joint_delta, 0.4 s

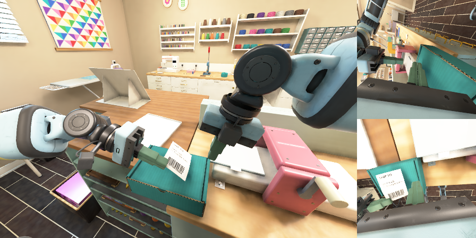R joints 145 18 -88 96 113 -84 79, 466 12 1007, 0 21 -98, 0 -98 -21, 0. L joints 128 73 -90 130 140 -38 -142, 411 130 993, 7 -92 -39, 0 39 -92, 0. Torso joints 313. Base. Head 18 30. Camera 229 28 1238, 82 27 -50, 31 -95 0

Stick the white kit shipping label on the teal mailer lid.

R500497500496500500499500 L572451476506382458651501 B500500500
